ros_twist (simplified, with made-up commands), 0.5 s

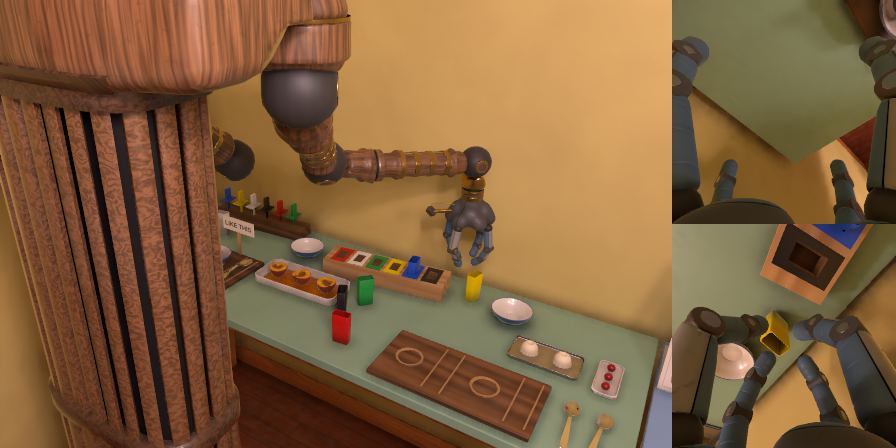R 739 -354 136, 2 -2 -100, 97 -23 3, 54, tips 0 -37 179, 27 0 179, 0 37 179, -27 0 179. L 528 600 151, 0 0 -100, 0 -100 0, 195, tips 0 110 179, 110 0 179, 0 -110 179, -110 0 179. Base. Camera -648 -738 898, 78 46 -43, 51 -86 1

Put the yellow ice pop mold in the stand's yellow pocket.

right_twist: {linear: {x: 0.010, y: -0.058, z: -0.042}, angular: {x: 0.04, y: 0.05, z: -0.13}}
right_gripper: {position: 0.055}
right_thumb: {thumb_x: 0.000, thumb_y: 0.000, thumb_z: 0.000}
right_index: {index_x: 0.000, index_y: 0.000, index_z: 0.000}
right_middle: {middle_x: 0.000, middle_y: 0.000, middle_z: 0.000}
right_ring: {ring_x: 0.000, ring_y: 0.000, ring_z: 0.000}
left_twist: {linear: {x: 0.000, y: -0.001, z: 0.001}, angular: {x: 0.00, y: 0.00, z: 0.00}}
left_gripper: {position: 0.195}
left_thumb: {thumb_x: 0.000, thumb_y: 0.000, thumb_z: 0.000}
left_index: {index_x: 0.000, index_y: 0.000, index_z: 0.000}
left_middle: {middle_x: 0.000, middle_y: 0.000, middle_z: 0.000}
left_ring: {ring_x: 0.000, ring_y: 0.000, ring_z: 0.000}
cmd_vel: {linear: {x: 0.000, y: 0.000}, angular: {z: 0.000}}
